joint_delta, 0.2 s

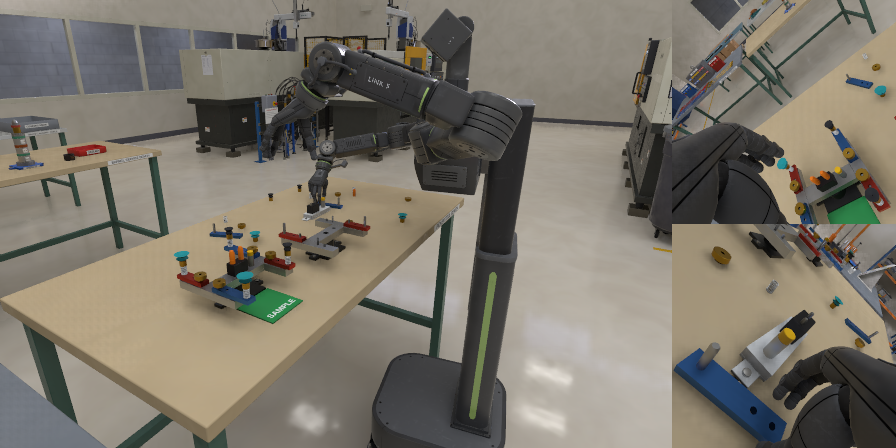R joints 65 44 -77 71 111 -66 -73, 552 -202 25, 0 1 -100, 3 100 1, 36, tips 12 15 105, 20 63 105, 5 63 105, -8 34 55, -18 32 50. L joints 68 122 -43 118 111 -71 5, 317 471 350, 0 0 -100, -100 0 0, 81, tips 13 10 103, 18 -89 104, 3 -89 105, -11 -90 102, -24 -88 86. Torso joints 741. Base. Camera -84 1234 521, 35 -87 -36, -93 -37 0

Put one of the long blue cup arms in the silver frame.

R488493501488497508489493t500504500i500496500m500496500r500500500l500500500 B500500500
